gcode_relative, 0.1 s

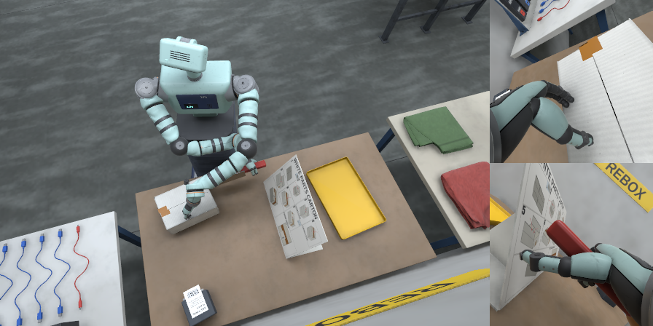R 383 277 124, 46 29 -84, 79 29 54, 7, tips 78 10 81, 16 31 59, 5 30 56. L 557 -31 136, -25 14 -96, -74 61 28, 60, tips 12 -3 105, 18 -76 105, 4 -75 105. Base. Camera 957 247 1480, -43 -2 -90, 1 100 -2

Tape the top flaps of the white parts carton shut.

T1 G91 G1 X5.2 Y-11.8 Z4.2 A-0.2 B-0.1 C-0.1 S8.0
T2 G91 G1 X0.2 Y-0.7 Z-0.2 A0.0 B0.0 C0.0 S62.4
